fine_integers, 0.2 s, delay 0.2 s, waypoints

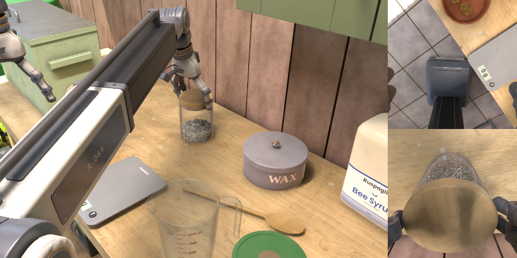R 739 -410 132, 15 -18 -97, 77 64 0, 95, tips 0 -59 145, 12 52 146, -12 53 147. L 523 -14 264, 0 0 -100, 0 -100 0, 126, tips 0 75 145, 12 -74 147, -12 -74 147. Camera -200 -389 619, 85 -2 -53, -3 -100 -3
73854,-41011,13179,12418,26500,-1509,9485,0,-5938,14509,1151,5220,14623,-1151,5293,14672,52316,-1441,26364,-31405,7,27,12610,0,7515,14544,1151,-7409,14653,-1152,-7409,14653

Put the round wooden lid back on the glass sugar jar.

73836,-41515,15679,12406,26668,-1438,10160,0,-6338,14509,1152,5882,14605,-1151,5843,14656,52298,-1451,26381,-31399,3,24,12610,0,7516,14543,1151,-7410,14652,-1152,-7410,14652
